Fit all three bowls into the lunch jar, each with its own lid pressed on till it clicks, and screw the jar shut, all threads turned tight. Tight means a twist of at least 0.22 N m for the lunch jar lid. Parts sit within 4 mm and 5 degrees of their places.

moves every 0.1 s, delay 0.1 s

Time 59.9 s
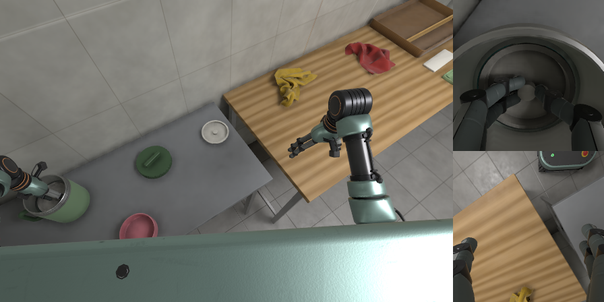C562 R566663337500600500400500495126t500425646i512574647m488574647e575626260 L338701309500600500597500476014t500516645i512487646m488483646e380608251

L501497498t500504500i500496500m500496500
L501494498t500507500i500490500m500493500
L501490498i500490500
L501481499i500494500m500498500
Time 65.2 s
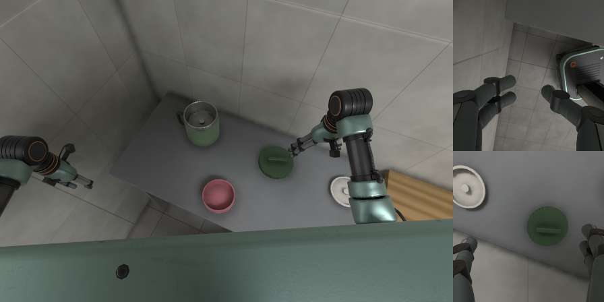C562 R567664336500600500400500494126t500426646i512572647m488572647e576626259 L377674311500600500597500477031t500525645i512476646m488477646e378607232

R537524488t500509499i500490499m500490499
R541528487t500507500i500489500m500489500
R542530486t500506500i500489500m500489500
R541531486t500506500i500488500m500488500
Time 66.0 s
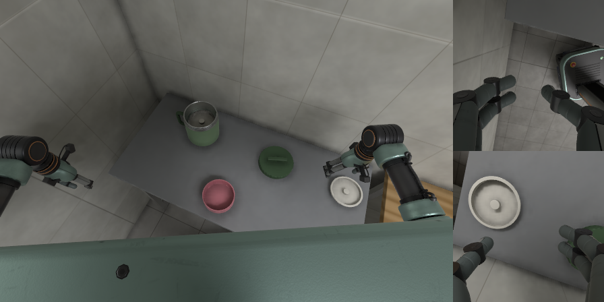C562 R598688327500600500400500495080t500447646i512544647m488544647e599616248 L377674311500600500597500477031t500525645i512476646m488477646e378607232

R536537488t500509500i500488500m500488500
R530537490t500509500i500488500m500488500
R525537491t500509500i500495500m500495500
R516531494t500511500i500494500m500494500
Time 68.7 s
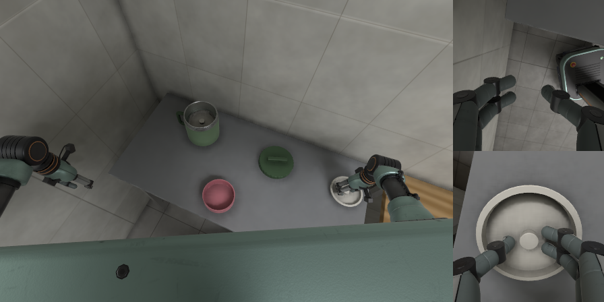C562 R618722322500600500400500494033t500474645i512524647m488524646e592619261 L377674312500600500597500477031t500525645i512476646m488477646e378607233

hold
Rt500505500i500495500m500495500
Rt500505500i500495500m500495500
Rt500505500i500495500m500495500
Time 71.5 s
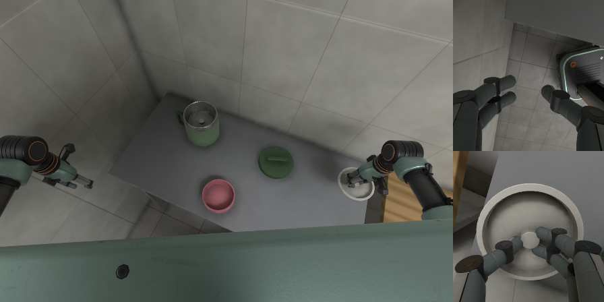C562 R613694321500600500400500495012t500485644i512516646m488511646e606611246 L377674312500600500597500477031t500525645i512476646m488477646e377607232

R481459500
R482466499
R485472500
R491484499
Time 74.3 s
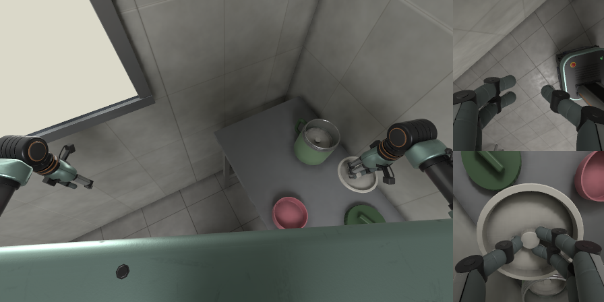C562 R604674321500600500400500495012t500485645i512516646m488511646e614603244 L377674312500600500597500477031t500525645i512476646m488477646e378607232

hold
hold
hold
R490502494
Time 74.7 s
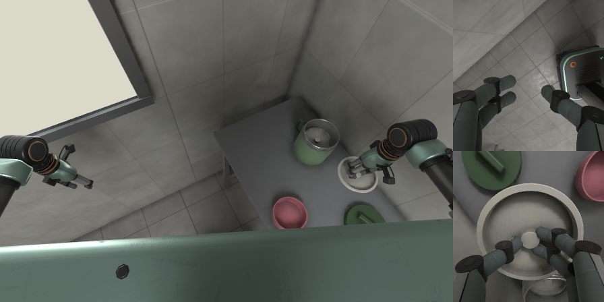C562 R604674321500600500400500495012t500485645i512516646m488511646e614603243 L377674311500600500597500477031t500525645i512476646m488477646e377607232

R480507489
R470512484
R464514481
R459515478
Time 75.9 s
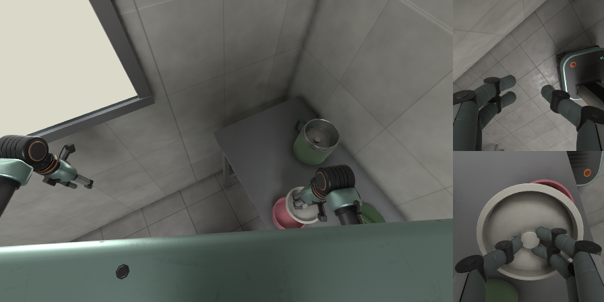C562 R560694300500600500400500495012t500485645i512516646m488511646e572626222 L377674312500600500597500477031t500525645i512476646m488477646e378607233

R488519492
R495512496
hold
hold
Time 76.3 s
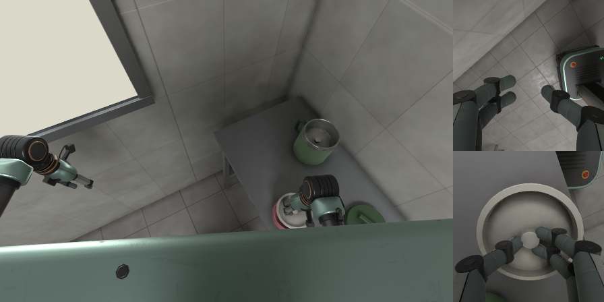C562 R555701297500600500400500494012t500485645i512516646m488511646e562627220 L377674312500600500597500477031t500525645i512476646m488477646e378607233

hold
hold
hold
R501508500
R501517501
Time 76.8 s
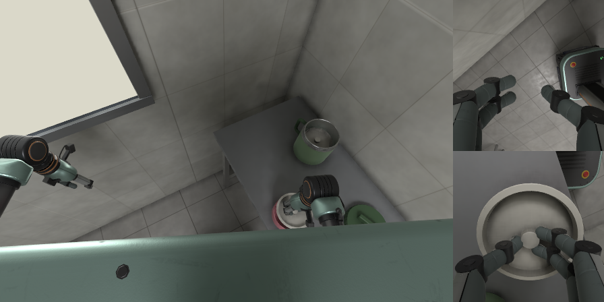C562 R555701298500600500400500494012t500485645i512516646m488511646e562627220 L377674312500600500597500477031t500525645i512476646m488477646e378607233

R501521501
R501520500
R501517500501500499500
R501513499
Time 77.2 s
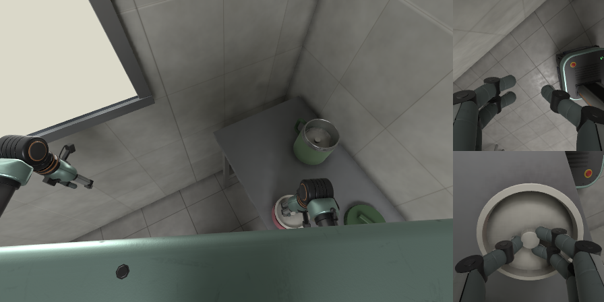C562 R556710298500600500400500495012t500485645i512516646m488511646e561627222 L377674312500600500597500477031t500525645i512476646m488477646e378607233

R500511499
R500511499
R500511499i500479491m500483492
R500515499t500525487i500478490m500480490
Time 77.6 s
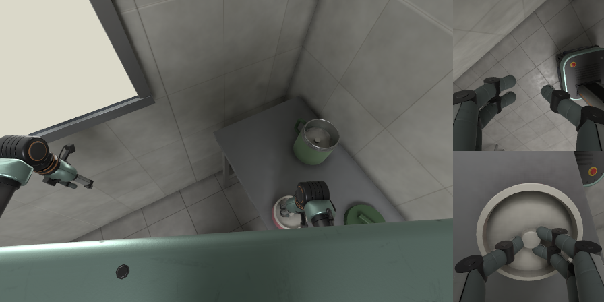C562 R556714299502600501400502495012t500486644i512517647m488512646e560628224 L377674312500600500597500477031t500525645i512476646m488477646e378607233

R500517499t500528485i500475489m500478489
R501519499t500529484i500474488m500477488
R501520499i500475489
R502501503500500500500
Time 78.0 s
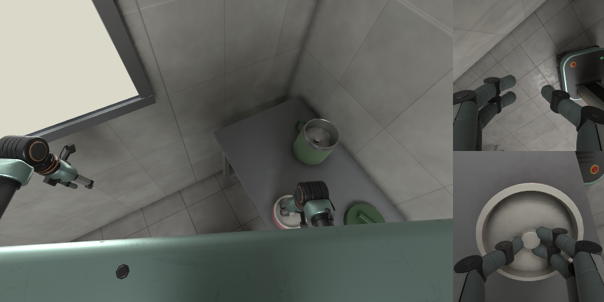C562 R557714300502600502400502495011t500486643i512517646m488511645e560628226 L377675312500600500597500477031t500525645i512476646m488477646e379608235

hold
hold
L500499499
hold
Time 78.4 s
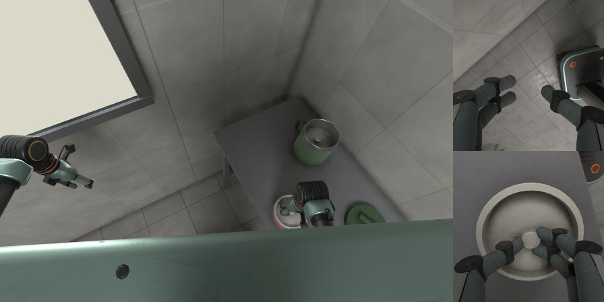C562 R556713299503600502400503495011t500486643i512517646m488511645e559628223 L377674312500600500597500477031t500525645i512476646m488477646e378607232

R500501498
R501500498m500478489
R501494499499500501500t500523488i500480492m500483492
R501486499t500521490i500482493m500485493
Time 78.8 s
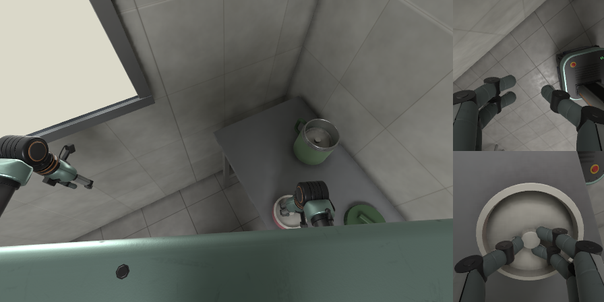C562 R556714299502600502400502495011t500486644i512517646m488511645e559628223 L377674312500600500597500477031t500525645i512476646m488477646e378607233

R501478500499500501500
R501474499499500501500
R501474499499500501500
R501479499499500501500
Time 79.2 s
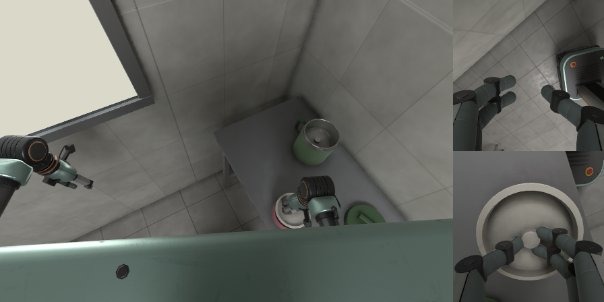C562 R556705299501600500400501495011t500486644i512517646m488511645e561627222 L377674312500600500597500477031t500525645i512476646m488477646e378607233

R501486500499500501500t500524488i500479492m500482492
Rt500526485i500477490m500480490
R501498500t500529483i500474488m500478488
hold
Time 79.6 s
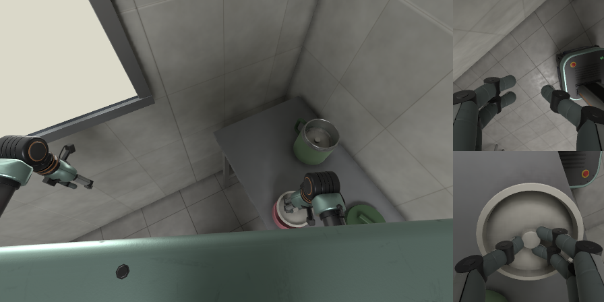C562 R556700299500600499400500495011t500486644i512517646m488511646e562627222 L377674312500600500597500477031t500525645i512476646m488477646e378607233

hold
hold
hold
R501500498
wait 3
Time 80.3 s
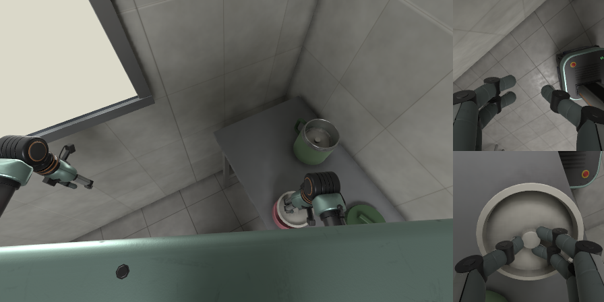C562 R556700299500600499400500495011t500486644i512517646m488511646e563627221 L377674312500600500597500477031t500525645i512476646m488477646e378607233

hold
R501498500
R501489501
R503478504
R506468510
R510464519
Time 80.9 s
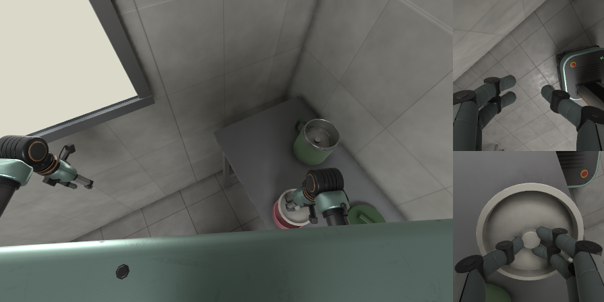C562 R557694300500600499400500495011t500486644i512517646m488511646e564627222 L377674312500600500597500477031t500525645i512476646m488477646e378607233

R514465528
R518468536 L501499500
R521473541
R522478542
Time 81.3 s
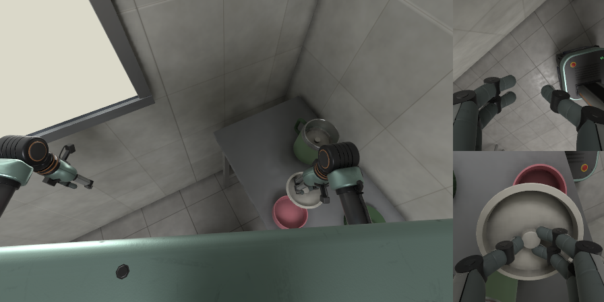C562 R563680313500600499400500495011t500486644i512517646m488511646e572628232 L377674312500600500597500477031t500525645i512476646m488477646e378607233

R522483543
R522485544t500524487i500478491m500482491
R522487545t500520490i500482493m500485493
R523488545
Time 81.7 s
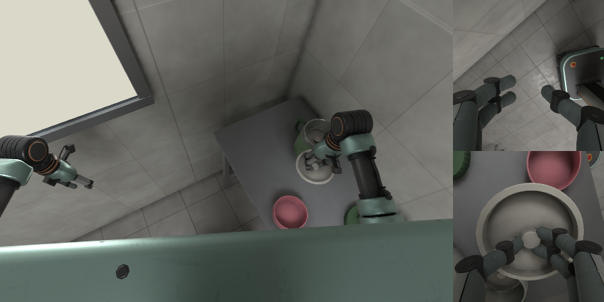C562 R572674331500600499400500495011t500486644i512517646m488511646e580626251 L377674311500600500597500477031t500525645i512476646m488477646e378607232

R523490545
R522492545501500500500t500522489i500480492m500483493
R522494546t500525487i500478491m500481491
R522496545t500528484i500475489m500479489
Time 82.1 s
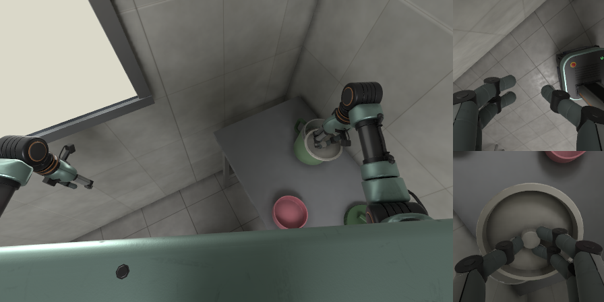C562 R581670351499600499400499495011t500486644i512517646m488511646e581621269 L377674311500600500597500477031t500525645i512476646m488477646e378607232

R520500541t500529483i500474488m500477488
R518504536
R513509527
R508513515
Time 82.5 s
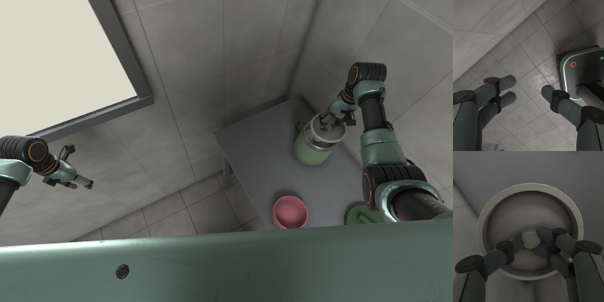C562 R589671367499600499400499495011t500486644i512517646m488511646e580613287 L377674311500600500597500477031t500525645i512476646m488477646e378607232

R504509505
R502503500
Rt500527485i500476490m500479490
Rt500521489i500481492m500484492
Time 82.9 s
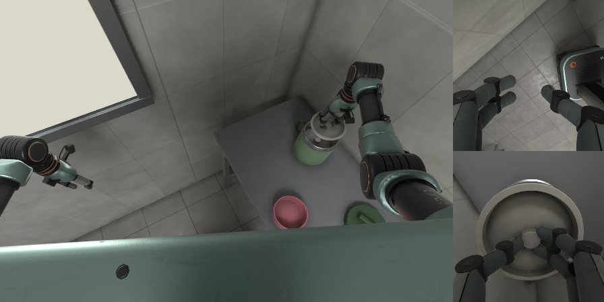C562 R590674370499600499400499495011t500486644i512517646m488511646e578609292 L377674311500600500597500477031t500525645i512476646m488477646e377607232

R499499497t500520490i500481493m500485493
R495501489
R490502478
R485503466
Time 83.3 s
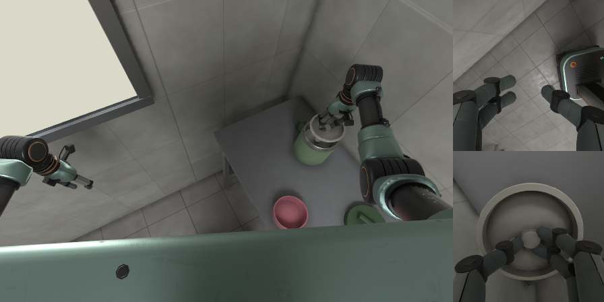C562 R589675367500600499400500495011t500486644i512518646m488511646e578611290 L377674311500600500597500477031t500525645i512476646m488477646e377607232

R481504458
R479506452t500522489i500480492m500483492
R478507451500500500500t500525487i500478491m500481491
R477508451t500528484i500475489m500479489
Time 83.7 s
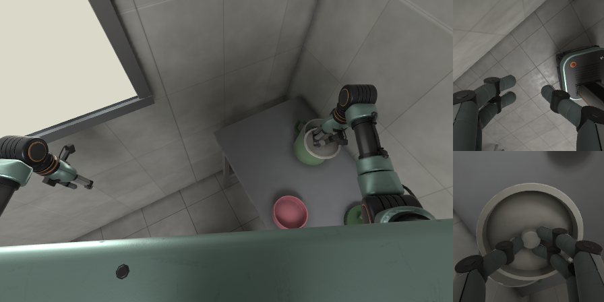C562 R581677350500600500400500495011t500486644i512518646m488511646e579620273 L377674311500600500597500477031t500525645i512476646m488477646e377607232

R477509452t500529483i500474488m500478488
R477510451
R477511451t500527485i500476489m500479490
R478512453t500521489i500480492m500484492
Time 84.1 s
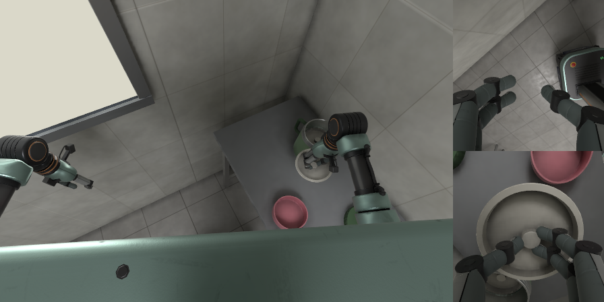C562 R571681330500600500400500495011t500486644i512517646m488511646e578626253 L377674311500600500597500477031t500525645i512476646m488477646e378607232

R478514452t500520490i500481493m500485493
R479517454
R480520456
R482525460
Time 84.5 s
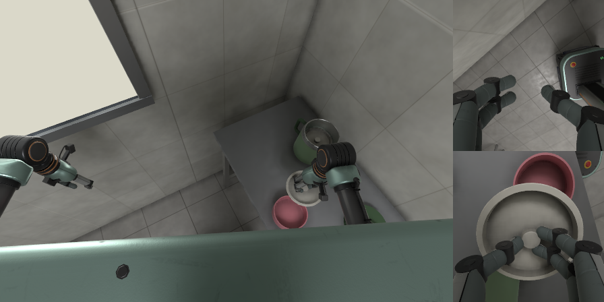C562 R562688312500600500400500495011t500486644i512518646m488511646e572628235 L377674312500600500597500477031t500525645i512476646m488477646e378607233

R485527467
R490526478
R495522488
R499513495
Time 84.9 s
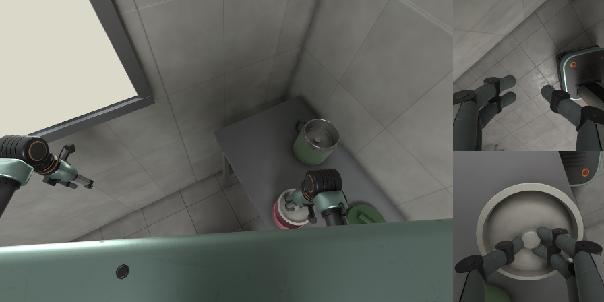C562 R556699300500600500400500495011t500486644i512518646m488511646e563627222 L377674312500600500597500477031t500525645i512476646m488477646e378607233

hold
R501500500
R501499499
hold
hold
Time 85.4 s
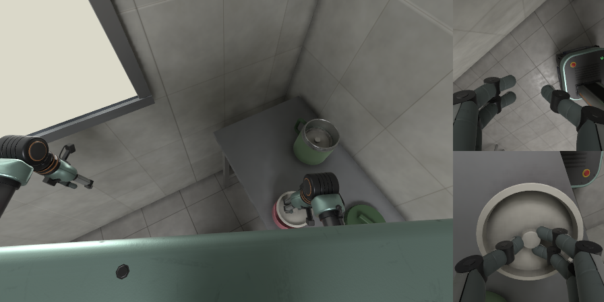C562 R556701299500600500400500495011t500486644i512518646m488511646e562627221 L377674312500600500597500477031t500525645i512476646m488477646e378607233

hold
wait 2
R501507499500500502500
R501515499500500504500
R502520499500500504500
